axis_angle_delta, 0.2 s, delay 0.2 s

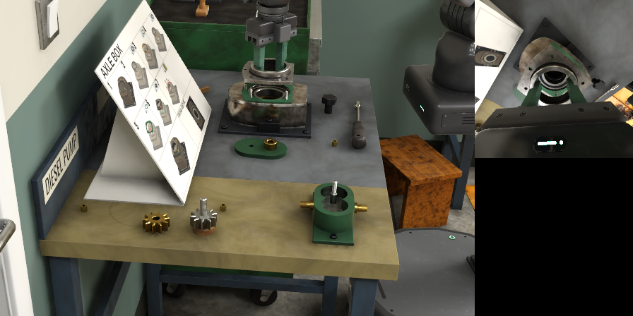R 569 149 976, 0 0 -100, -82 -58 -1, 51. Base. Camera 775 1700 1608, -8 -87 -48, -100 8 2

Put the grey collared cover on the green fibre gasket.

position: -0.2 -0.4 -0.8; rotation: -0.40 0.05 0.92 0.4; gripper: 6.8
base: 0.0 0.0 0.0
